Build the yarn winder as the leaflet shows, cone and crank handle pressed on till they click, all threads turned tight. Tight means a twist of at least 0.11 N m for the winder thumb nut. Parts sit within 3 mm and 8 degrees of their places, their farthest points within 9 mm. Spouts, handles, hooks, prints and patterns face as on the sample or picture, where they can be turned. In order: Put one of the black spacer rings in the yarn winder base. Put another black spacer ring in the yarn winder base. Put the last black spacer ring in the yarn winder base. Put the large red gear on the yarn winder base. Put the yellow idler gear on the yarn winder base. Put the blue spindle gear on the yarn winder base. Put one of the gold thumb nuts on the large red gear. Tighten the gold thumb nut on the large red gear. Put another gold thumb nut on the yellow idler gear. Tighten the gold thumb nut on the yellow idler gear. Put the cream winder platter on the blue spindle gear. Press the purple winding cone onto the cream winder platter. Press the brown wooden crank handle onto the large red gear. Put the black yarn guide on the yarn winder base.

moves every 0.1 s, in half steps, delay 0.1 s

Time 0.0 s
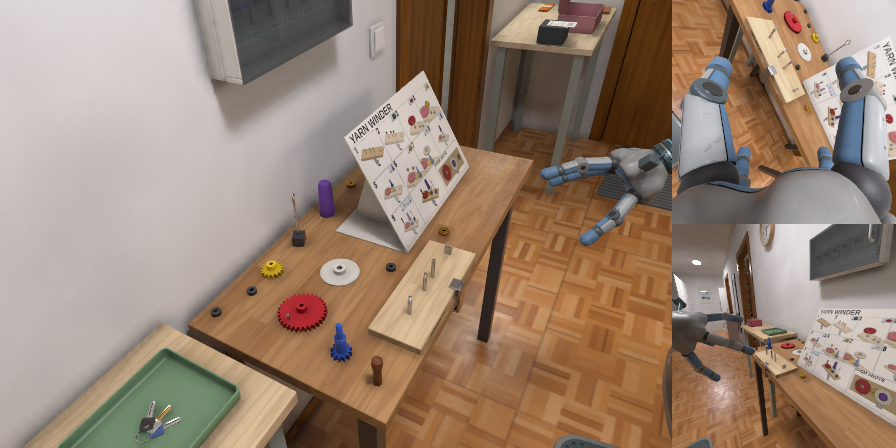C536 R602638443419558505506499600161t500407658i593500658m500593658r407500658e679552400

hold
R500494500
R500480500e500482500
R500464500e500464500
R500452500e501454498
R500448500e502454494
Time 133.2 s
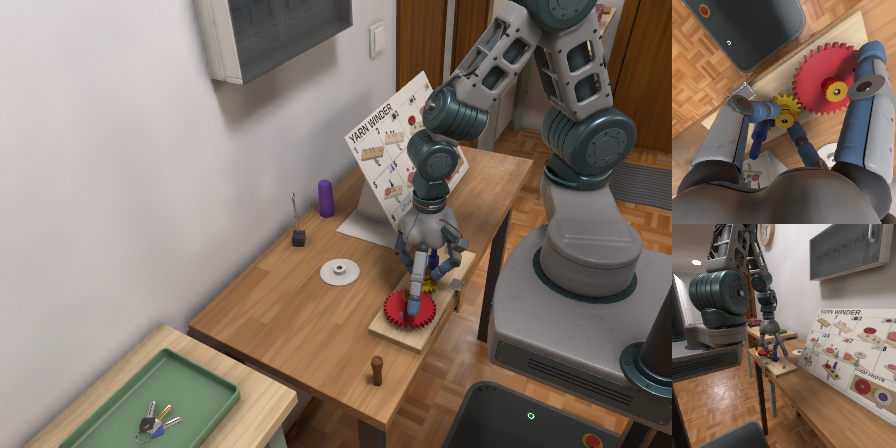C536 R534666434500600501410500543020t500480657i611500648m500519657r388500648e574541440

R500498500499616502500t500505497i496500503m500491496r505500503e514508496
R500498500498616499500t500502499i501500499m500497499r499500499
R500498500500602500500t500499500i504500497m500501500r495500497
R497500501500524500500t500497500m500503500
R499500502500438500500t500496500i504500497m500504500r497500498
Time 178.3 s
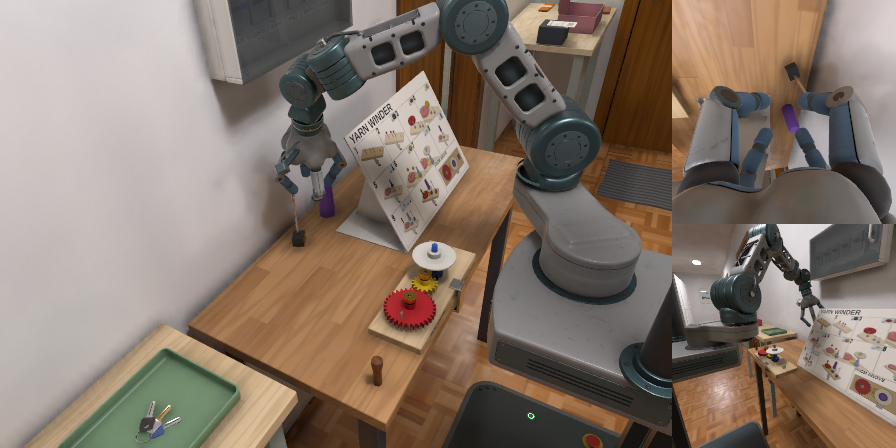C536 R476637478492596529472471591056t500463657i537500658m500537657r463500658e548550447

R486522590502498505500
R505538589497498505500
R522550582489502503500
R535554575481504501500
R537548567472506497500e511532569
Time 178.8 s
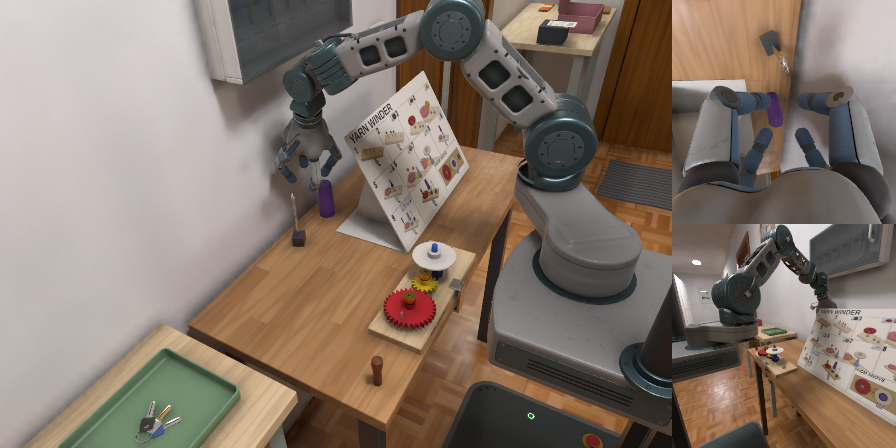C536 R476646500490596525473473592056t500463657i537500658m500537657r463500658e544555458

R536538560468506492500e505542573
R531524548470506489500e493538564
R523514534476504490500
R510506519485502494500
R505502507
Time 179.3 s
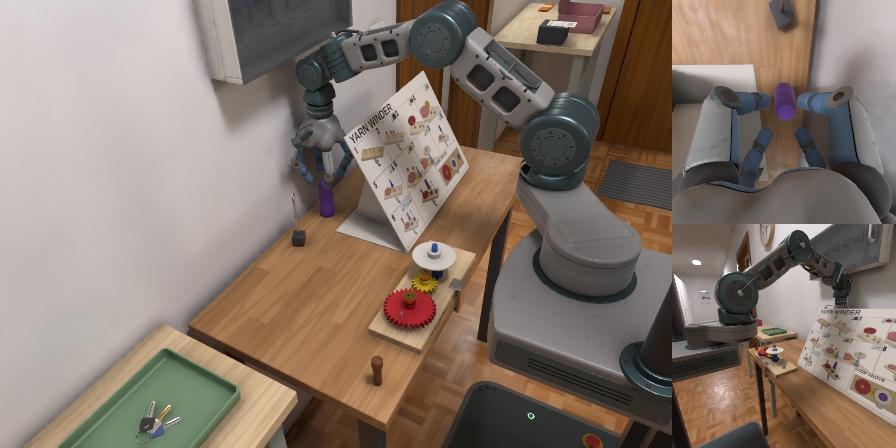C536 R484653512498600502476497597056t500463657i537500658m500537657r463500658e543564474

hold
hold
hold
R496522503499500497500
R492544503
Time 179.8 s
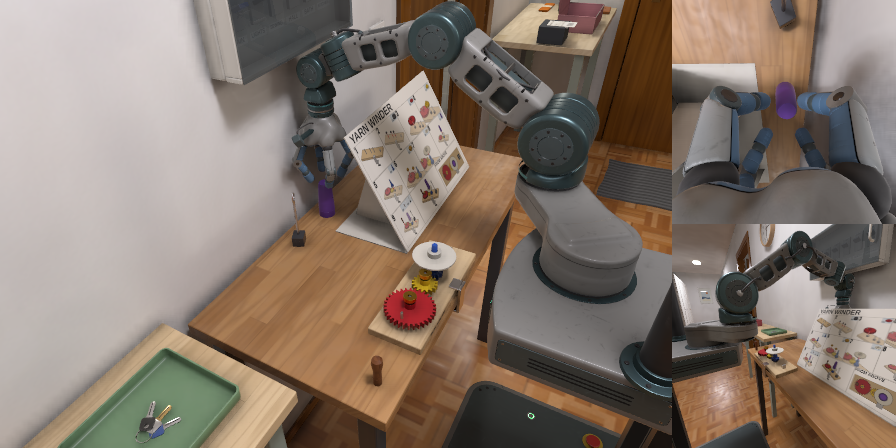C536 R484653512498600501476499597056t500463657i537500658m500537657r463500658e543565475

R492558503499500497500
R497556501
R500556500
R500556500t500505500i495500500m500495500r505500500
R500546500
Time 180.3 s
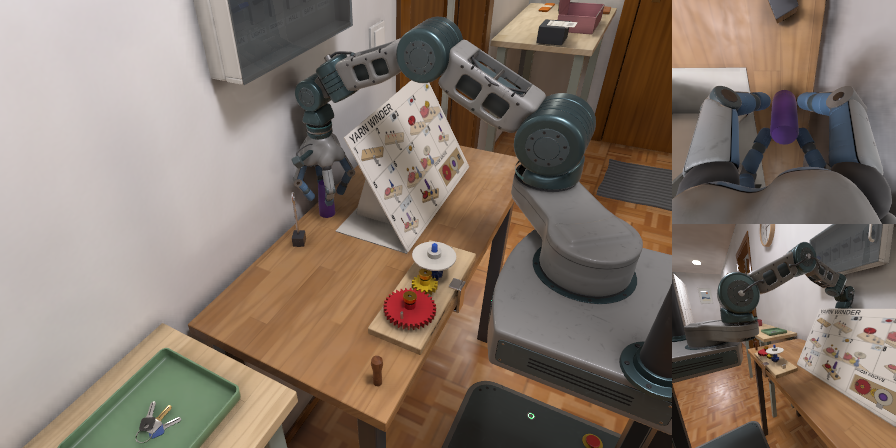C536 R483668513500600500476500597056t500463657i537500658m500537657r463500658e538571477

R500530500t500505500i495500500m500495500r505500500
R500514500t500505500i495500500m500495500r505500500
R500504500t500505500i495500500m500495500r505500500
Rt500505500i495500500m500495500r505500500
Rt500505500i495500500m500495500r505500500
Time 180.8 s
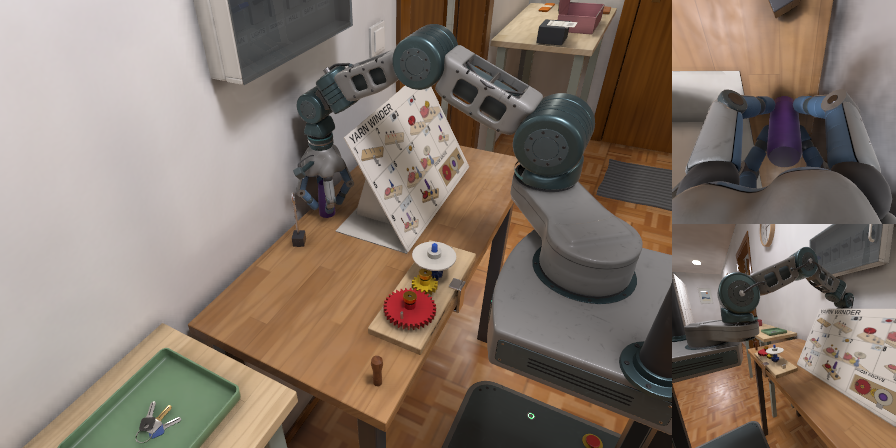C536 R483674513500600500476500597038t500472658i529500658m500529658r472500658e537575478

Rt500501500i498500500m500498500r505500500
Rt500504498i493500497m500493497r506500497
R500498500t500512495i482500492m500482492r517500492
R500486500t500519491i471500485m500472485r527500485
R499468497t500520490i470500483m500470484r529500484e513486493
R498442487506500506500m500471484e526466480
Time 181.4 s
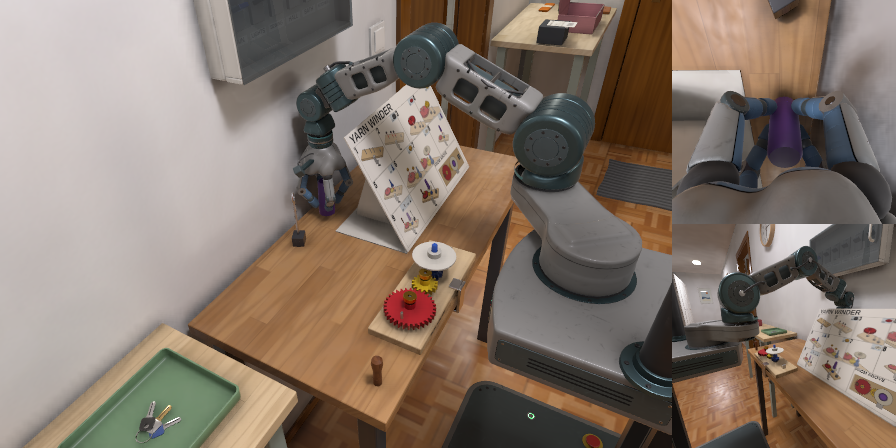C536 R483672513500600500476500597034t500474657i527500657m500527657r474500657e537574478

R493422478514500512500i471500484
R485414465520500517500t500518491
R475416457523500517500
R470420455523498517500
R468420454519496515500
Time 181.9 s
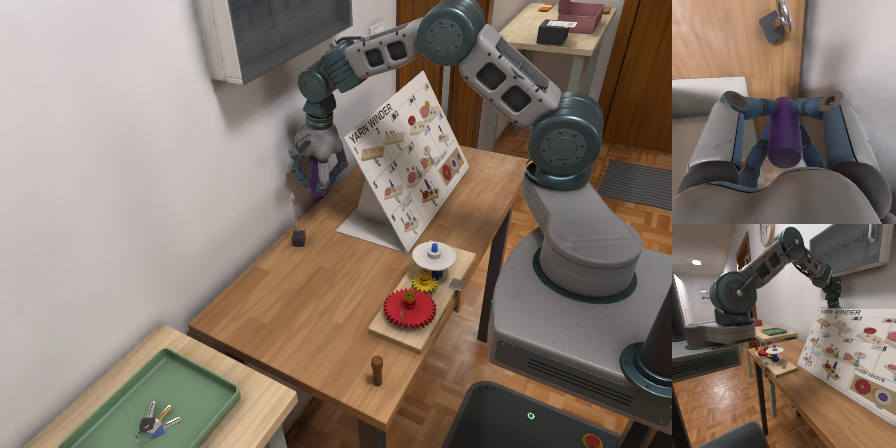C536 R478652506488598515477482596034t500474657i526500657m500527657r474500657e545561468

R470424450515498510500
R472428442510500507500
R478440430
R492450421500502500500
R514470417495502497500
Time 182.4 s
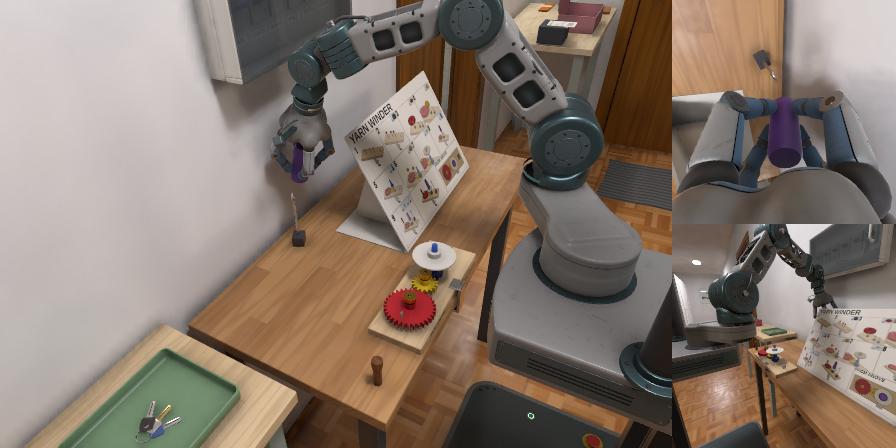C536 R472634490480595524478471593034t500474657i526500657m500527657r474500657e550551456

R533486416492502494500
R554498427490502493500e544484480
R568504436491502491500e552482482
R579506444491502491500e558480488
R582510448491500491500e560478489
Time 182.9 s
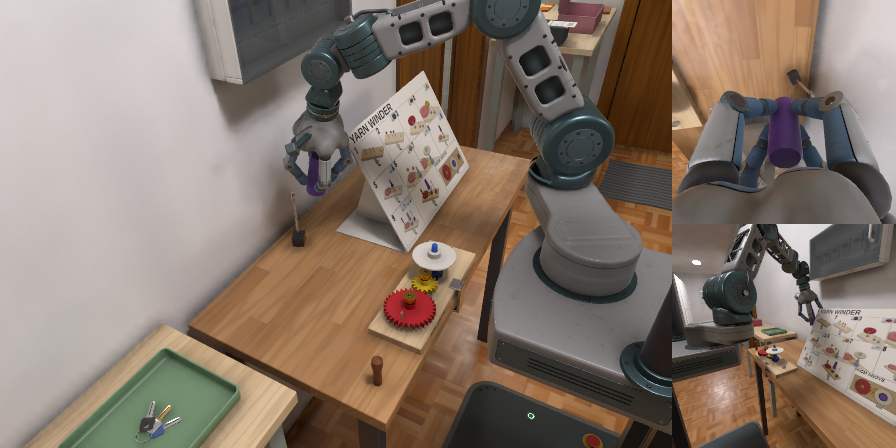C536 R486632470486597518478479595034t500474657i526500657m500527657r474500657e562544448

R583510453490500493500e561482491
R586510457490500493500
R586512457490500493500
R586514457491500491500
R588514458491500491500
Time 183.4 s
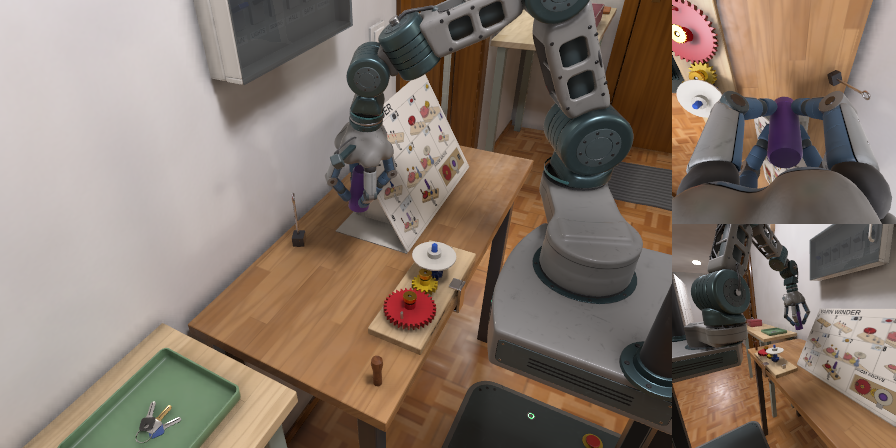C536 R508635458492599511478487597034t500474657i526500657m500527657r474500657e578539445

R587516460490500493500
R586518462490500493500
R584520461490500493500
R581526461490500493500
R577530466490500493500
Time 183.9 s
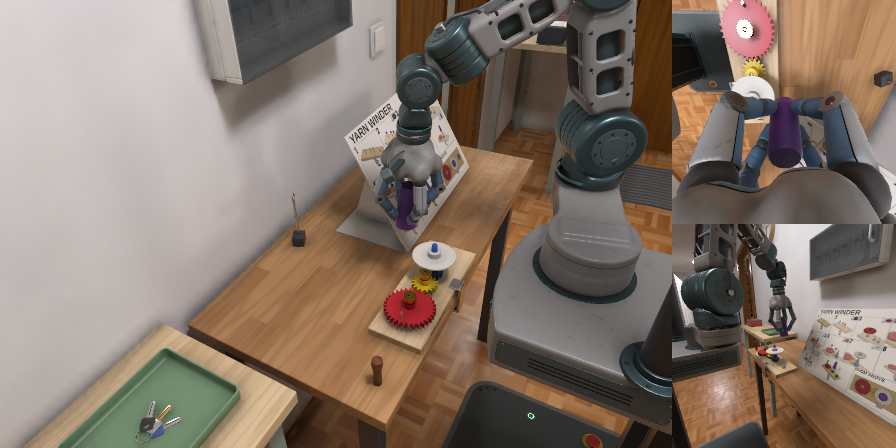C536 R528639448497600505477495597034t500474657i526500657m500527657r474500657e591537444

R558528476
R538520484495500497500
R518512491
hold
hold
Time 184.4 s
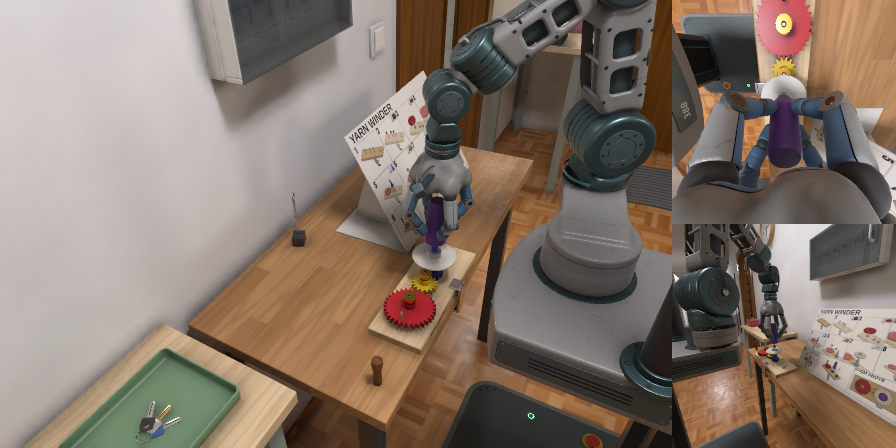C536 R539644443499600500477500597034t500474657i526500657m500527657r474500657e597536443

hold
hold
R500506500
R500512500
R500514500
R500514500
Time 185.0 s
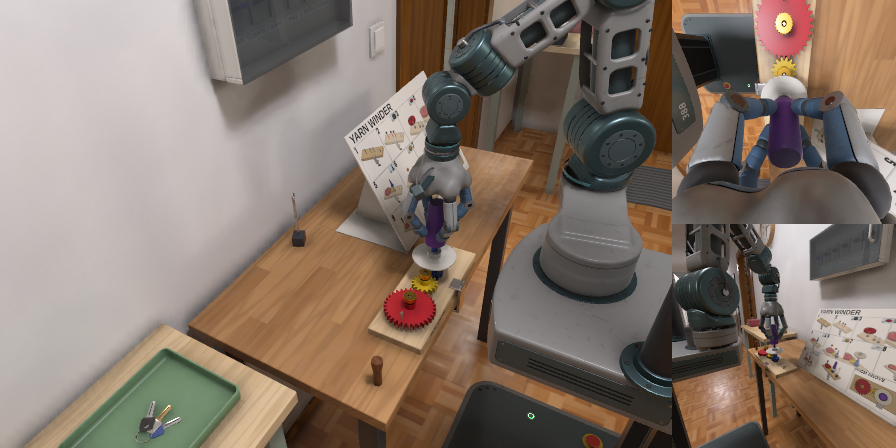C536 R539646443500600500477500597034t500474657i526500657m500527657r474500657e596536443

R498518499
R500520500
R500514500
hold
hold
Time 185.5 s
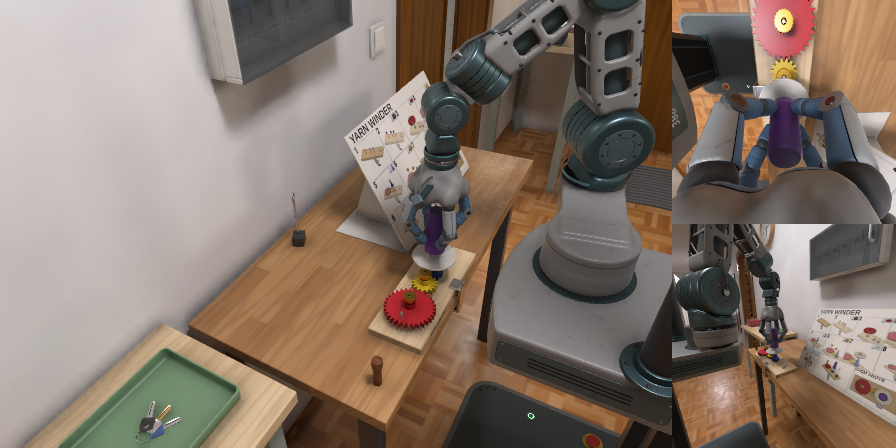C536 R539650443500600500477500597034t500474657i526500657m500527657r474500657e593537443

hold
R500506500t500527485i458500472m500459472r541500473
R500512500t500533479i451500461m500451461r549500462
R500516500t500534478i450500459m500450460r549500460
R500520500e488508496
R500526500t500534477r549500460e484510496
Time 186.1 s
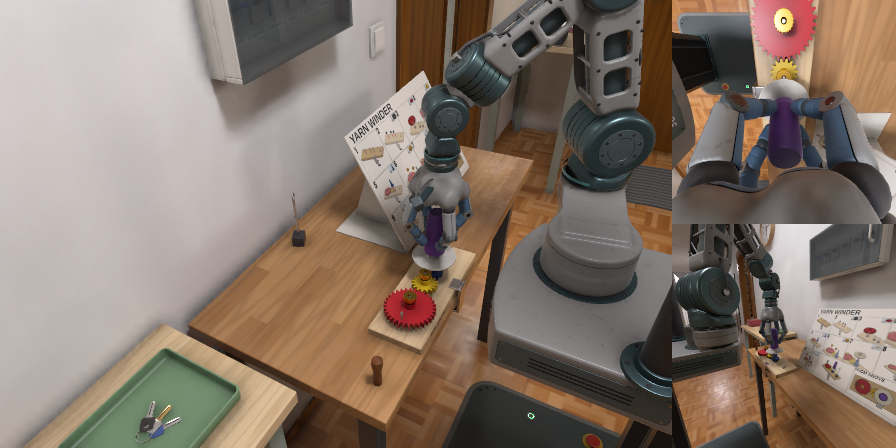C536 R539651443499600500477500597033t500475656i526500657m500526657r475500657e592537443

R500530500e480510499
R502530501
hold
hold
hold
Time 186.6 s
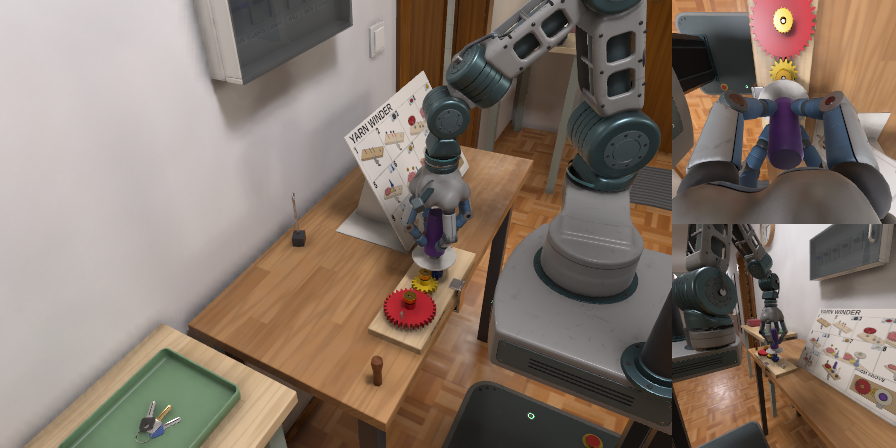C536 R539651443499600501477499597032t500475655i526500657m500526656r475500656e592537442

R500522500
R502514501
R502508501
R500502500
R500496500
R500490500
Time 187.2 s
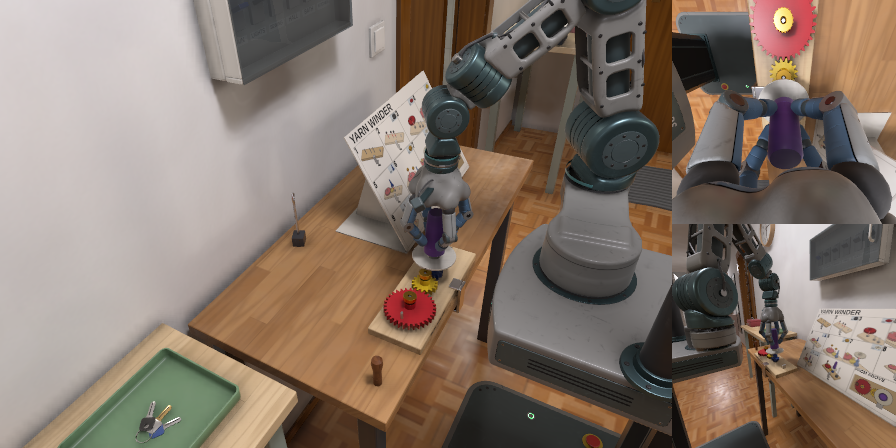C536 R539651443499600500477499597033t500475655i526500657m500526656r475500656e593537443

hold
hold
hold
R500504500
R500508500t500527485i459500473m500460473r540500473
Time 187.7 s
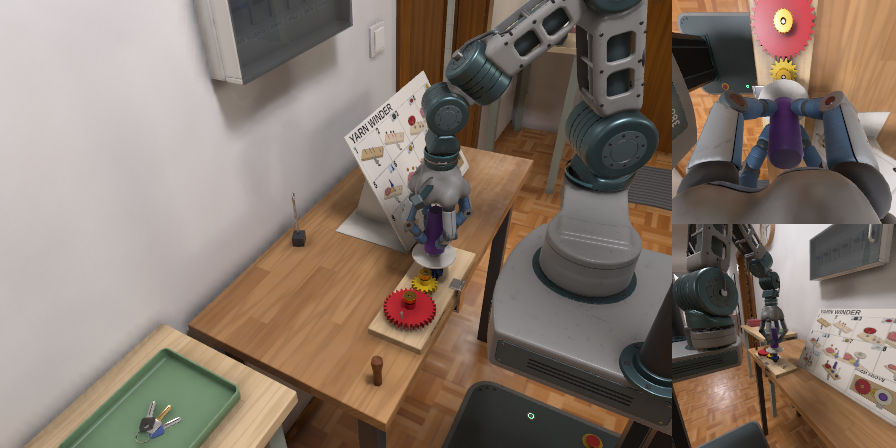C536 R539650443500600500477500597033t500475655i526500657m500526656r475500656e594537443

R500508500t500510496i485500493m500485493r515500493
R501506498t500499500i501500500m500501500r499500500
Rt500497500i503500500m500503500r497500500
Rt500495500i505500500m500505500r495500500
Rt500493500i507500500m500507500r493500500
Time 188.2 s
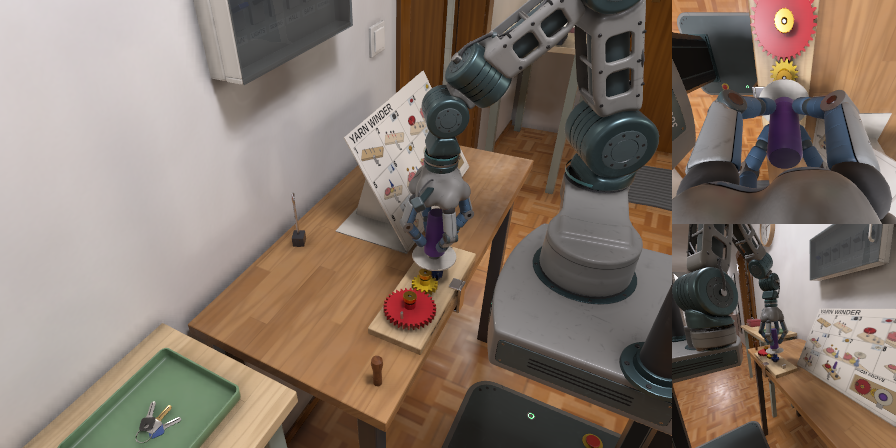C536 R539651443500600500477500597040t500471656i530500657m500530657r471500657e593537443

Rt500492501i507500500m500507500r493500500
Rt500496501i504500500m500504500
R499492502
R499478502m500500501r499500501
R500456500
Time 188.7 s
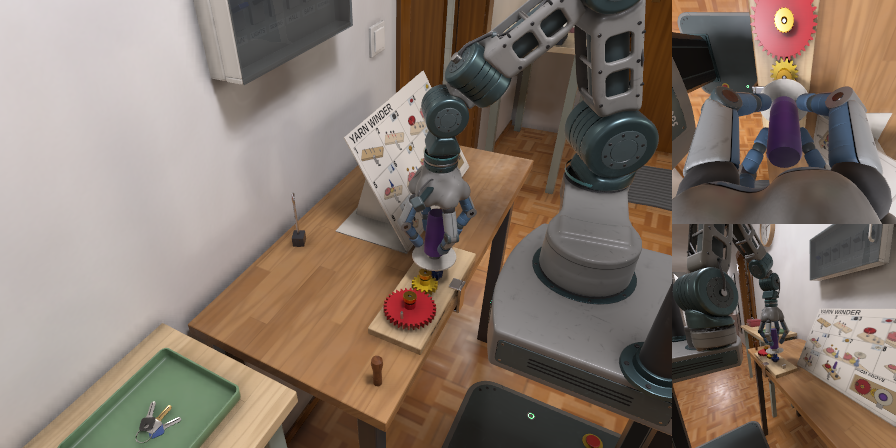C536 R539650443500600500477500597052t500465657i535500657m500535657r464500657e593537443

R500430500
R500418500
R500422500
R494442490
R482468470501500498500
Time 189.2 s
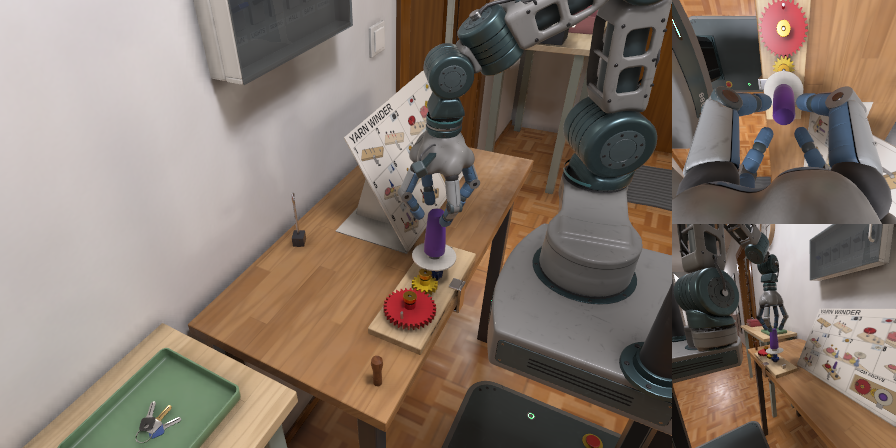C536 R539633443499600500477500597052t500465657i535500657m500535658r464500658e604535443

R468492449t500504501i496500501m500494500r506500500
R458510433501498498500
R453522421t500504500i496500500m500494500
R453532414t500506500i494500500m500495500r506500500
R452538411t500503499i496500499m500497499r503500499
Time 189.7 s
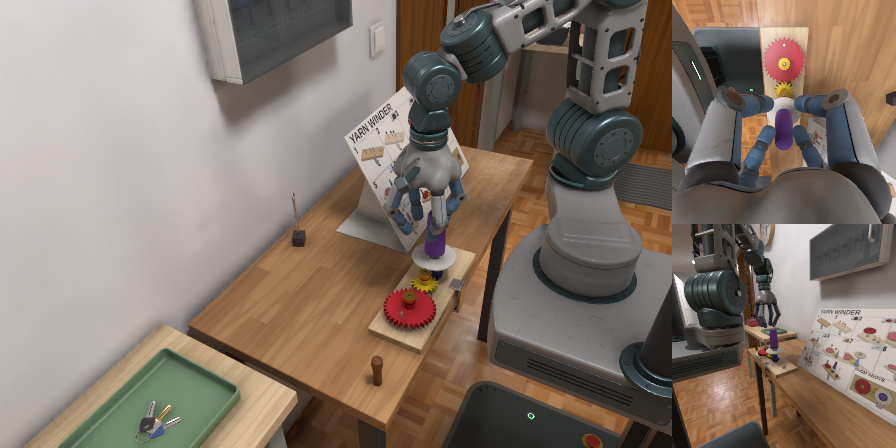C536 R529634425500600501476499597041t500470658i531500658m500529658r470500658e590536442

R451540413t500506498i492500497m500492497r508500497
R453544414t500502499i498500499m500497499r503500499e415512469
R455546413t500504499i494500498m500493498r506500498
R454546412t500499501i501500501m500502501r498500501
R454546415t500501500i499500500m500499500r501500500
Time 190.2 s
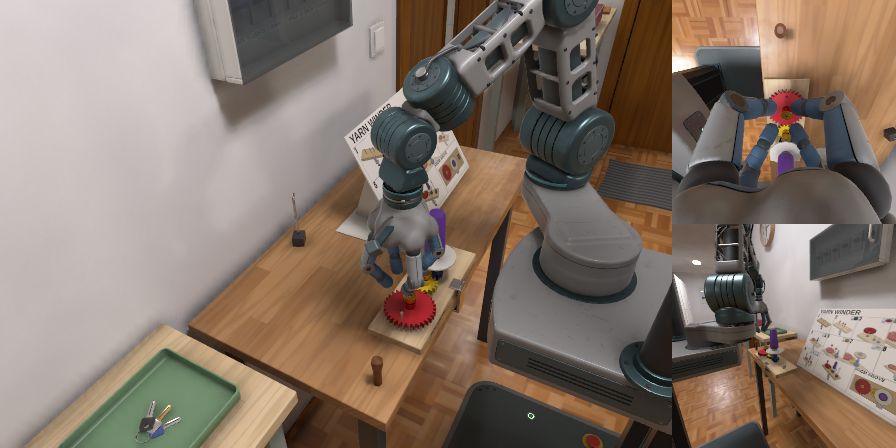C536 R518644405501600501476499597029t500475656i525500656m500523656r477500656e572539435

R457546419t500498501i503500501m500504501r497500501
R460548422t500499501i502500501m500503501r498500501
R467540435
R476528456497502501500
R487516477
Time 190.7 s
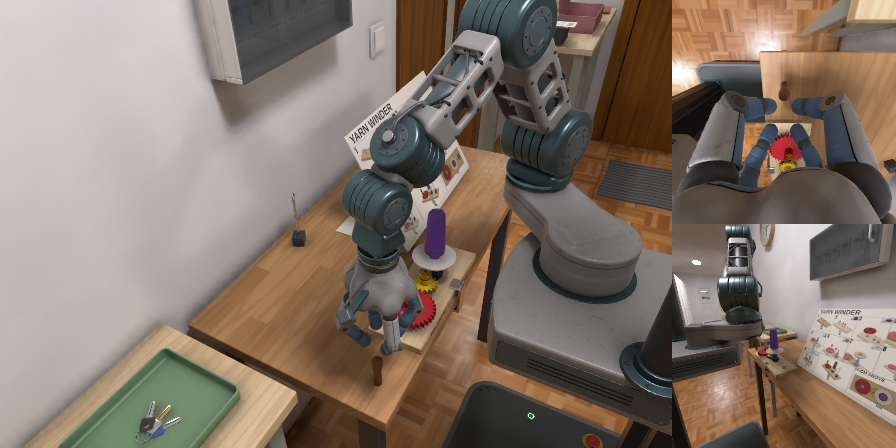C536 R507656384501600501476499597034t500473658i527500657m500526657r474500657e552548420

R495506493
hold
hold
hold
R500520500
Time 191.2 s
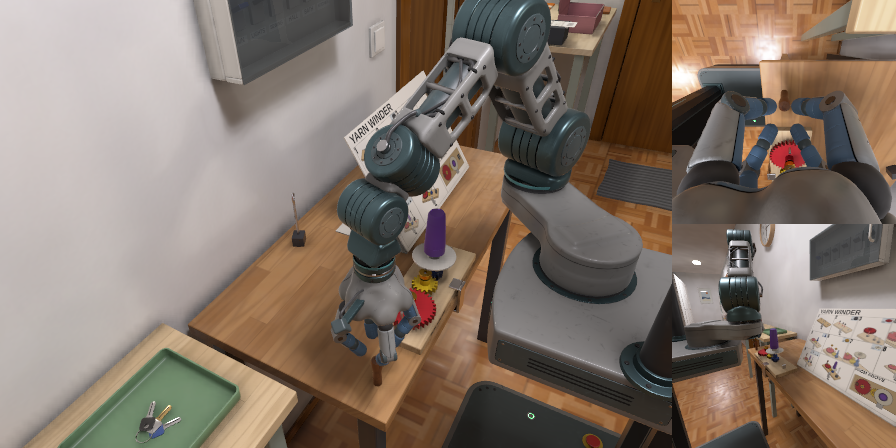C536 R506657383500600500477500597034t500473658i527500657m500526657r474500657e551549419

R500540500
R498552499
R500548500t500505499i496500500m500496500r504500500
R502540501t500505499
R502528501t500505500i496500500m500496500
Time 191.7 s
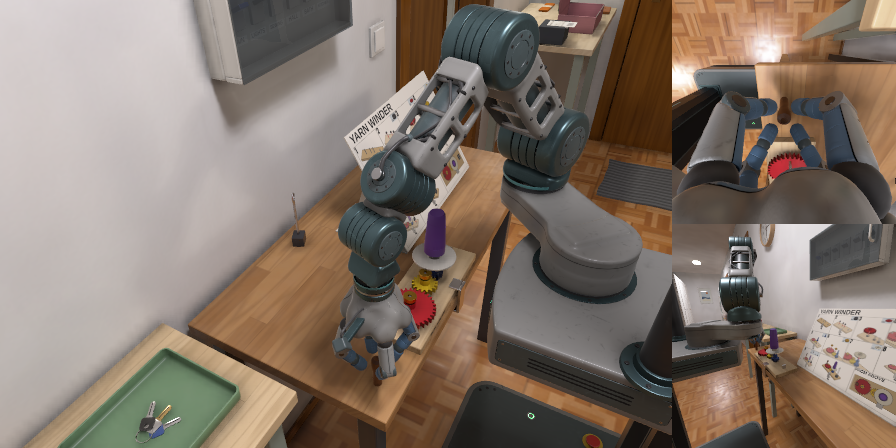C536 R506667383501600500477500597030t500476657i525500657m500525657r475500657e548552417

R500514500t500504500i496500500m500496500r504500500
Rt500504500i496500500m500496500r504500500
Rt500504500i496500500m500496500r504500500
R500500500t500504500i496500500m500496500r504500500
Rt500504500i496500500m500496500r504500500
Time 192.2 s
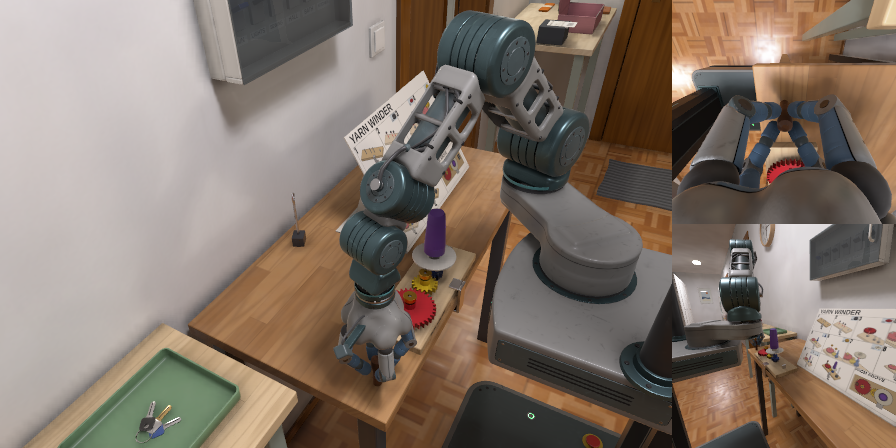C536 R506670383500600500477500597018t500482657i519500657m500519657r482500657e546554415

Rt500499500i495500500m500501500r504500500
Rt500501499i499500499m500498499r501500499
Rt500506497i491500495m500490495r509500495
Rt500513494i483500490m500481490r516500491
Rt500515492i478500487m500477487r521500488
Ri479500488
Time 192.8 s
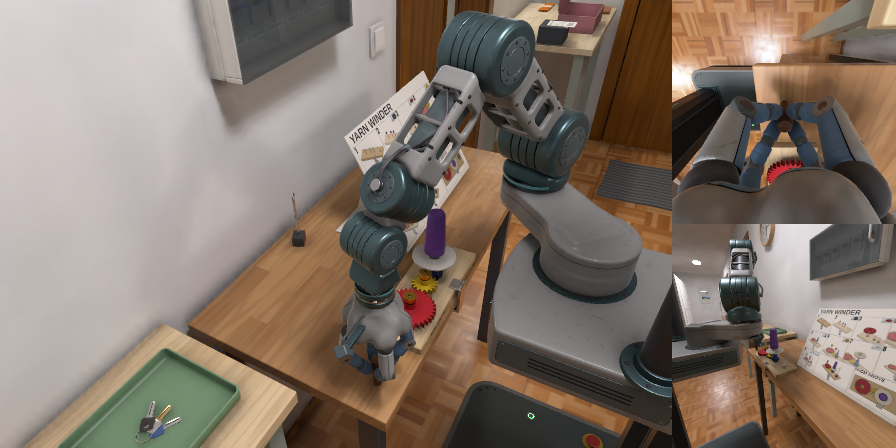C536 R506670383500600500477500597014t500485657i517500657m500517657r484500656e546554415

hold
R500498500t500513493
R500488500
R501476503
R507456513
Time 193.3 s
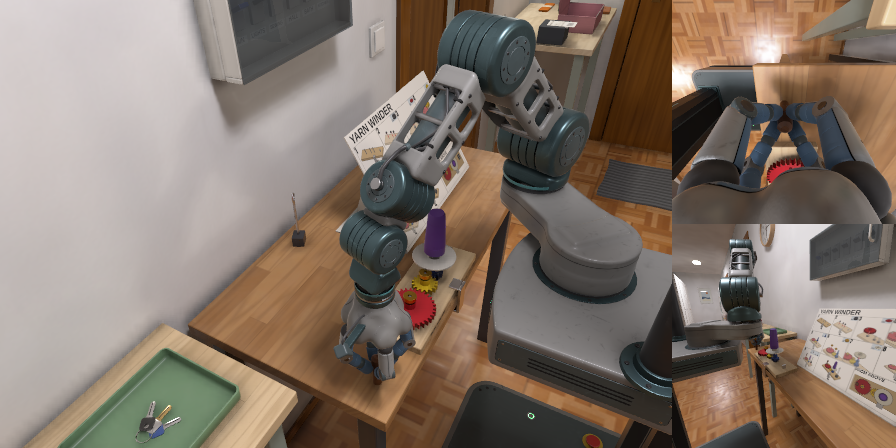C536 R506668383500600500477500597013t500485656i517500656m500517657r484500656e547553416

R515442528
R524442549
R532450569e562470551
R538460581
R540468582
